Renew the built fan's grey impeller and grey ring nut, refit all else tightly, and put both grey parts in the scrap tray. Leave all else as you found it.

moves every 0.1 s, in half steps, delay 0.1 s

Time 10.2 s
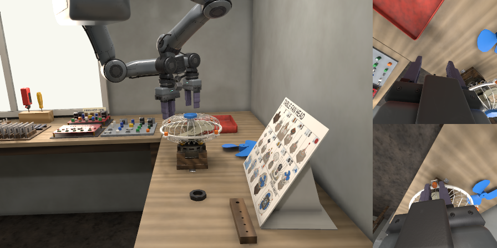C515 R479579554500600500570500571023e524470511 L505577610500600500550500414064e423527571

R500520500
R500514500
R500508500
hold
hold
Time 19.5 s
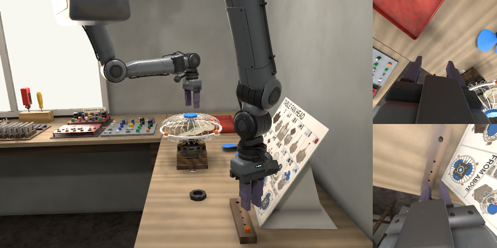C515 R539600424501600500585499552023e523463394 L505577610500600500550500414064e423527571

R531456595499462502500e531496531
R528458598500462500500e534498536
R525460600500462500500e536504543
R521464601500460500500e539506549
R516468604500460500500e541504556
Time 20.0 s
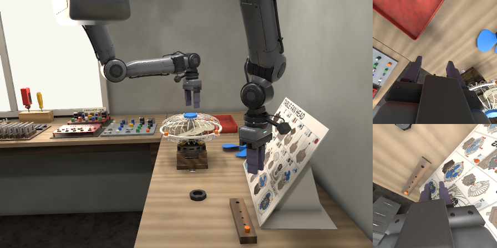C515 R546588451500600500561500579023e532463405 L505577610500600500550500414064e423527571

R512472604500460500500
R507476607500458500500
R503480608500458500500
R497480607500458500500
R492480608500458500500
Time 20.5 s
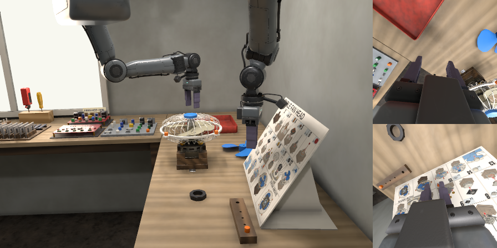C515 R549581480500600500526500597023e542466424 L505577610500600500550500414064e423527571

R488480609500458500500e529500593
R484480608500458500500
R481480605500458500500
R474482605500458500500
R471482604500458500500
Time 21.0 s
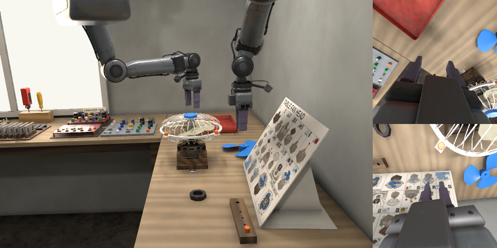C515 R544576510500600500485500599023e548466450 L505577610500600500550500414064e423527571

R467480603500458500500
R461482599500460500500e493494597
R458488598500460500500e486492600
R456494598500460500500e478498598
R453500593500462500500e471504594
